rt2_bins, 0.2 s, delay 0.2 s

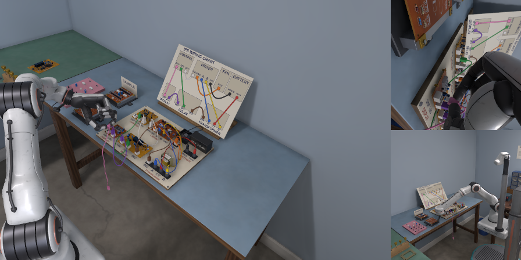R 534 316 879, -3 -85 -52, 100 -4 1, 0, tips 26 51 154, 26 80 156, 9 64 89, -15 61 79, -31 60 72. Base. Camera 10 -487 1719, 62 42 -66, 63 -77 11

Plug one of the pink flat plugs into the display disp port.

0 128 128 126 128 129 128 255 128 128 128 128 128 128 128 128 128 128 128 128 128 128 128 128 128 128
